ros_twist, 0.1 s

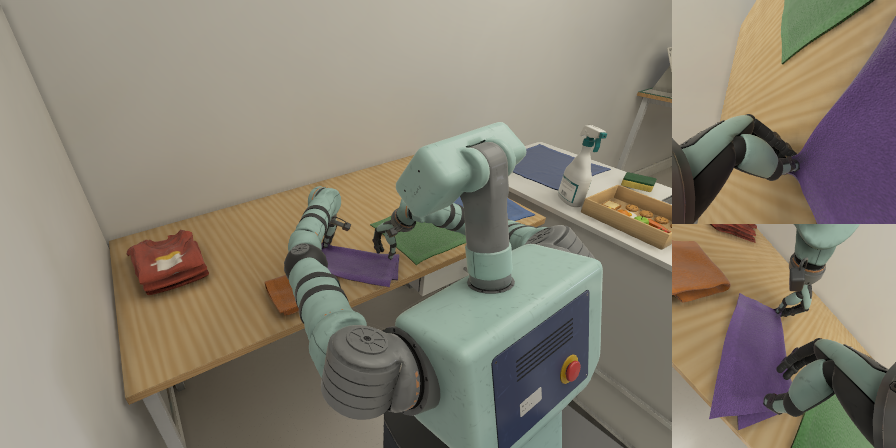R 505 -133 852, -9 7 -99, 100 2 -9, 31, tips 12 18 104, 18 62 105, 4 62 105. L 695 -57 806, 4 27 -96, -64 75 18, 0, tips 13 -31 105, 18 -43 105, 4 -39 106. Base. Camera -162 439 1523, 71 -44 -55, -55 -83 -4

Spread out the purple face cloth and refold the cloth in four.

right_twist: {linear: {x: -0.027, y: 0.035, z: 0.009}, angular: {x: -0.05, y: -0.17, z: 0.57}}
right_gripper: {position: 0.032}
right_thumb: {thumb_x: 0.000, thumb_y: 0.000, thumb_z: 0.000}
right_index: {index_x: 0.000, index_y: 0.000, index_z: 0.000}
right_middle: {middle_x: 0.000, middle_y: 0.000, middle_z: 0.000}
left_twist: {linear: {x: 0.000, y: 0.000, z: 0.000}, angular: {x: 0.00, y: 0.00, z: 0.00}}
left_gripper: {position: 0.000}
left_thumb: {thumb_x: 0.000, thumb_y: 0.000, thumb_z: 0.000}
left_index: {index_x: 0.000, index_y: 0.000, index_z: 0.000}
left_middle: {middle_x: 0.000, middle_y: 0.000, middle_z: 0.000}
cmd_vel: {linear: {x: 0.000, y: 0.000}, angular: {z: 0.00}}
